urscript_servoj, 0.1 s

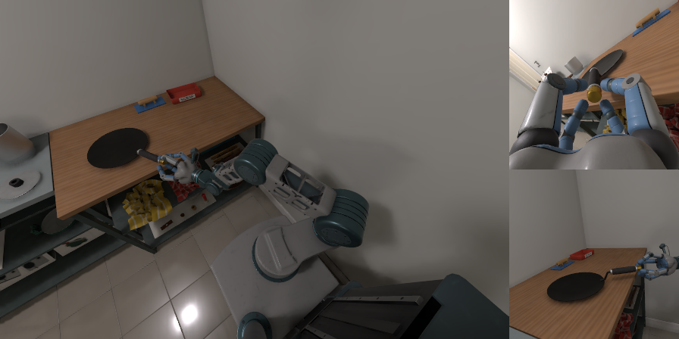R joints 104 -131 66 85 -10 -60 165, 614 182 52, 85 53 0, 6 -9 -99, 38, tips 0 -29 157, 29 0 157, 0 29 157, -29 0 157. Torso joints 520. Base. Camera 0 123 662, 49 -32 -81, -55 -83 0
servoj([1.8132, -2.2822, 1.1542, 1.4757, -0.1825, -1.0492, 2.8726])
rq_move(194)
set_thumb([0.000, -0.029, 0.157])
set_index([0.029, 0.000, 0.157])
set_middle([0.000, 0.029, 0.157])
set_ring([-0.029, 0.000, 0.157])
set_torso([0.520])
set_base([0.000, 0.000, 0.0000])

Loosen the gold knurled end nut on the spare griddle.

servoj([1.8006, -2.2812, 1.1547, 1.4750, -0.1471, -1.0512, 2.9005])
set_base([0.000, 0.000, 0.0003])
